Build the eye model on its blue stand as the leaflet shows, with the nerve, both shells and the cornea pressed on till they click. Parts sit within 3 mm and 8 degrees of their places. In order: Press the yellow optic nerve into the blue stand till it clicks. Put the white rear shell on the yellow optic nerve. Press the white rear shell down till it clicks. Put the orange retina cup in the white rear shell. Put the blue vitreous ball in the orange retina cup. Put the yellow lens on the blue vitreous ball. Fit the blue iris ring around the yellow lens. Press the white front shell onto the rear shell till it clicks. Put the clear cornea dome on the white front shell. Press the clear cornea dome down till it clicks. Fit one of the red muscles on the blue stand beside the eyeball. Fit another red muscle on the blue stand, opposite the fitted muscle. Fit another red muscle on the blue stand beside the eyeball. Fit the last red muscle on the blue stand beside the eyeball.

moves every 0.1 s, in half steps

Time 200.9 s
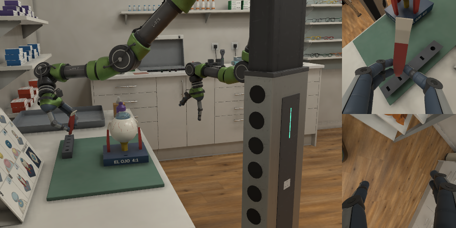C513 R525608727471591531438458567126t500425646i512574647m488574647e589547658 L399586581561579490452526416017t500516645i512482647m488483647e458522582

L507502543524458500500
L506500546524458500500
L506498546524458500500
L508498547522458499500
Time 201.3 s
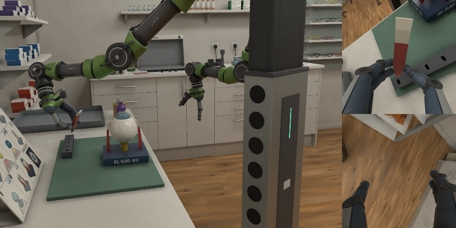C513 R525608727471591531438458567126t500425646i512574647m488574647e589547658 L400587588561579513471537412017t500516645i512482647m488483647e455520580

L505496548521458498500
L504498550521458498500
L499498552522458499500
L495498550522458499500
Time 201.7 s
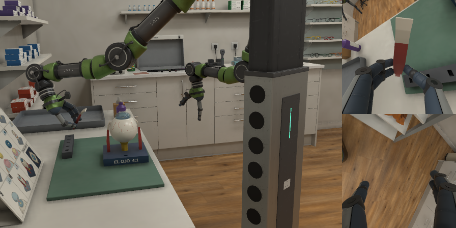C513 R525608727471591531438458567126t500425646i512574647m488574647e589547658 L400587597555575537493548413017t500516645i512482647m488483647e455520578

L491498551522458501500
L491496551522456501500
L490496552521456498500
L491492551521456498500
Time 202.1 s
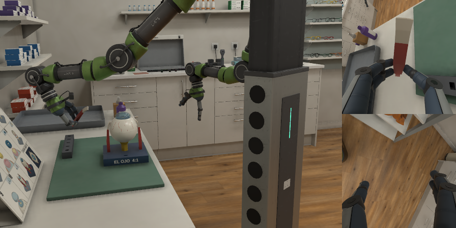C513 R525608727471591531438458567126t500425646i512574647m488574647e589547658 L397587608541568561517560422017t500516645i512482647m488483647e455521576

L491490551519458496500t500498500i500503499m500503499
L492488549520458494500
L492486549519458491500
L494484548519456491500
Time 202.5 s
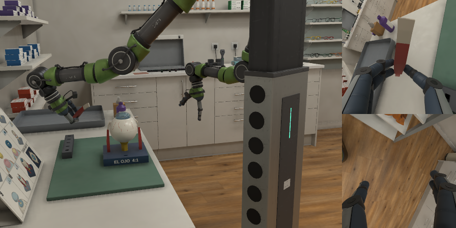C513 R525608727471591531438458567126t500425646i512574647m488574647e589547658 L395585617526559576538567436017t500517646i512482646m488483647e458524575

L495482546518458488500
L496478544518458488500
L498476543517458486500
L501474542518458484500
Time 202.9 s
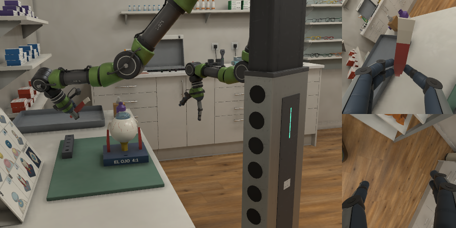C513 R525608727471591531438458567126t500425646i512574647m488574647e589547658 L393581625510549586557569454017t500517646i512482646m488483647e462528574

L504472541519460482500
L506468540518462479500
L511464540519464478500
L514460541518464475500
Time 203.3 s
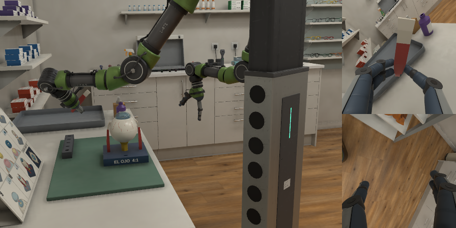C513 R525608727471591531438458567126t500425646i512574647m488574647e588547658 L393576632495540592573564476017t500517646i512482646m488483647e468532574

L516456542518464475500
L514450541518464475500
L516444542518464475500
L516436544519462476500
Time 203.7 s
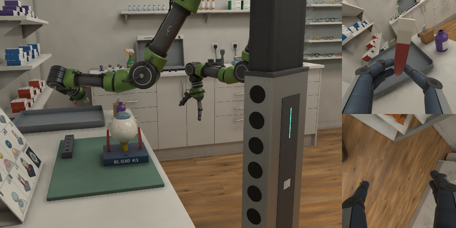C513 R525608727471591531438458567126t500425646i512574647m488574647e588547658 L395567639480533592584554499017t500517646i512482646m488483647e476537574

L520428548519464476500
L525420548519466478500
L525422548515474480500
L522430545514480484500
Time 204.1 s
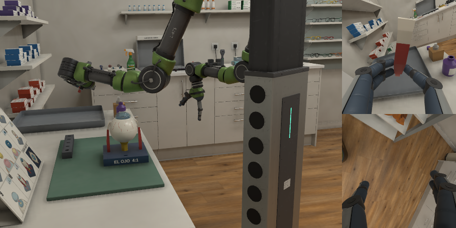C513 R525608727471591531438458567126t500425646i512574647m488574647e588547658 L398555648467528590589542520017t500517646i512482646m488483647e485541575

L515454531
hold
hold
hold
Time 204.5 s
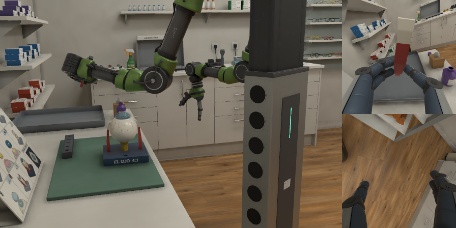C513 R525608727471591531438458567126t500425646i512574647m488574647e588547658 L399551651464526590589538524017t500517646i512482646m488483647e487542576

hold
B498501500
B494502500
B486504500
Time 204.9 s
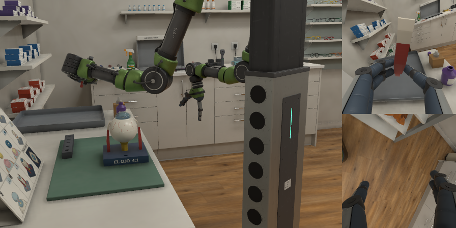C513 R525608726471591531438458567126t500425646i512574647m488574647e589547657 L400551650465526590589538524017t500517646i512482646m488483647e487542575

B478507500
B471510501
B465512501
B458514501
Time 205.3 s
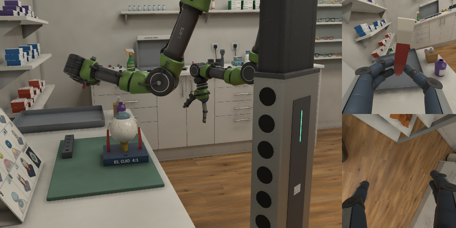C513 R531608712471591531438458566126t500425646i512574647m488574647e594547645 L406551636464526590589539524017t500517646i512482646m488483647e493542563

B452516500
B447518500
B443519501
B439520501
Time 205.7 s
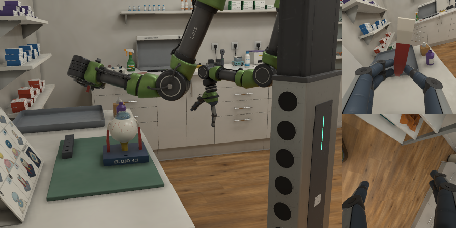C513 R539608693471591531438458566126t500425646i512574647m488574647e604547624 L414551617464526590589539524017t500517646i512482646m488483647e502542542

B436521501
B434522501
B432523501
B431523501
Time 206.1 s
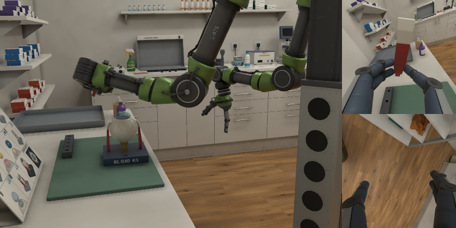C513 R553608662471591531438458566126t500425646i512574647m488574647e616547597 L428551586464526590589539525017t500517646i512482646m488483647e514542515

B431523501
B432522501
B434522501
B437521501
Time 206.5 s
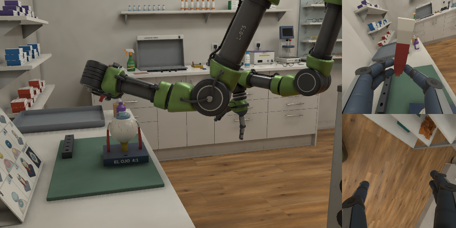C513 R566608635471591531438458566126t500425646i512574647m488574647e628547570 L441551557464526590589539525017t500517646i512482646m488483647e527542487

B440520501
B444519500
B448518500
B454516501
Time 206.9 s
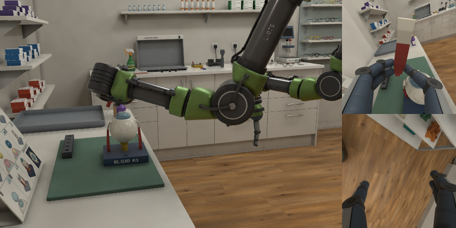C513 R576608612471591531438458566126t500425646i512574647m488574647e639547546 L451551534464526589589539525017t500517646i512482646m488483647e538542463

B459513501
B466511501
B473509500
B480507500
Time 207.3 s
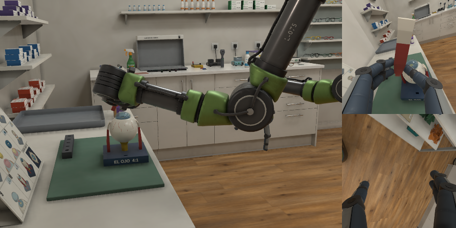C513 R581608600471591531438458566126t500425646i512574647m488574647e646547532 L457550522463526589589539525017t500517646i512482646m488483647e545542449

B487504500
hold
hold
hold
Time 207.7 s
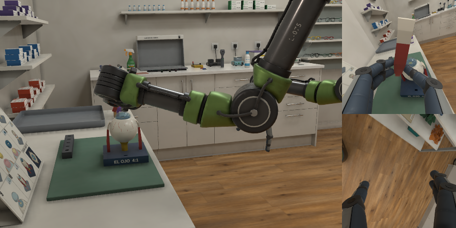C513 R583608597471591531437458566126t500425646i512574647m488574647e647547529 L458551519463526589589538525017t500517646i512482646m488483647e546542446

hold
hold
Lt500496498i500502499
hold
